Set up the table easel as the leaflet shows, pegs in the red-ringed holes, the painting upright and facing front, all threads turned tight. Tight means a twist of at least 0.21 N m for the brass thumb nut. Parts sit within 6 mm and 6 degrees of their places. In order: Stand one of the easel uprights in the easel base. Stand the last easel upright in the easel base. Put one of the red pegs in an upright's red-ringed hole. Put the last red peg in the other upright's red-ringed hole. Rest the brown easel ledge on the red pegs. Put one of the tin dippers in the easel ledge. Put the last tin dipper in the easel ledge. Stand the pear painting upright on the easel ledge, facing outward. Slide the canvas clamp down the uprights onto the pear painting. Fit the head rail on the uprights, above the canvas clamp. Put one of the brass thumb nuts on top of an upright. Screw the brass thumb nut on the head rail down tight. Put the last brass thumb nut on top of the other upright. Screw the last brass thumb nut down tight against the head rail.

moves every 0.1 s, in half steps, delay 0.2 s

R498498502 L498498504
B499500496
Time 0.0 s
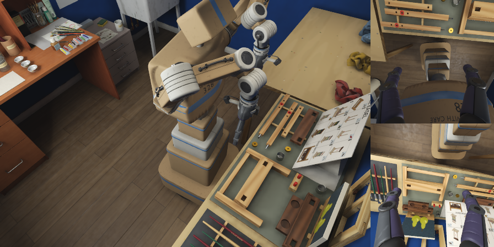C552 R544694393500600500550500586126t500426646i500574647e489621382 L567694460500600500450500413126t500575646i500426647e573619517

B496501486
R498496504 L498498502 B492502471
B488502456
B485503445
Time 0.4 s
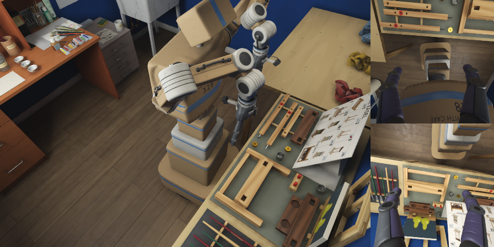C552 R539694392500600500554500584126t500426646i500574647e484621383 L565694458500600500446500416126t500575646i500426647e574619516

B482504434
B481504428
B480504425
B478505422
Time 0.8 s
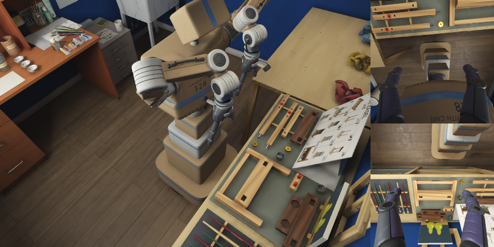C552 R520694392500600500566500575126t500426646i500574647e467621390 L555694453500600500434500425126t500575646i500426647e573619509

B479505426
B481504431
B484504439
B487503451
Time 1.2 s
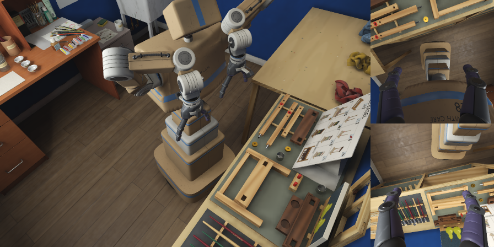C552 R491694397500600500582500558126t500426646i500574647e436621410 L539694448500600500418500442126t500575646i500426647e569619497

B490502464
B494501479
B497500490
B497499488
